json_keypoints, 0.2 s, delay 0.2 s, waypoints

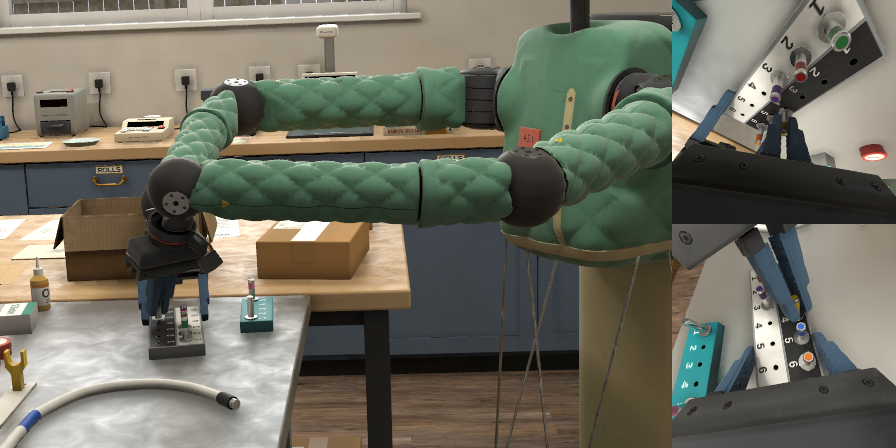R 998 1 19, 33 62 -71, 88 -47 0, 80. L 1040 26 47, 2 -42 -91, 100 3 0, 8. Camera 1785 1500 511, -58 -79 -21, -80 60 -4
{"right": {"points": [957.7, -73.9, 104.2, 953.5, 24.5, 19.4, 1041.6, -22.3, 19.4]}, "left": {"points": [1037.7, 76.5, 156.4, 1053.8, 26.8, 47.5, 1025.5, 26.0, 47.3]}}

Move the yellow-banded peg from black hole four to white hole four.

{"right": {"points": [958.3, -74.2, 98.9, 958.1, 21.5, 13.8, 1037.3, -20.7, 13.5]}, "left": {"points": [1031.3, 79.7, 170.2, 1044.0, 29.6, 61.4, 1023.7, 28.7, 61.3]}}
